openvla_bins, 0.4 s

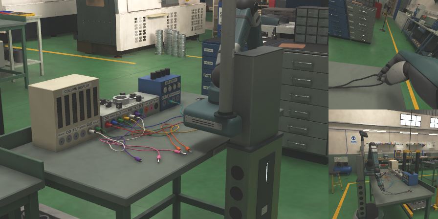R 500 -75 2686, -23 78 58, 86 -12 50, 0, tips 15 42 124, 17 52 126, 7 45 63. Base. Camera 767, 0 -96 -28

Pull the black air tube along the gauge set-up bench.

159 164 120 128 130 102 0 128 128 128 128 128 128 128 128 128 128 128 128
